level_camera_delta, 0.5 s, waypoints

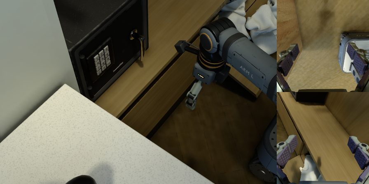R 454 764 1228, -92 37 -15, -29 -36 89, 106. L 144 809 564, -5 100 4, 62 0 79, 102. Camera 1502, -3 82 58, 100 4 0

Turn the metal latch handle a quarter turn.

R500500500500500500500 L441540612526498535467
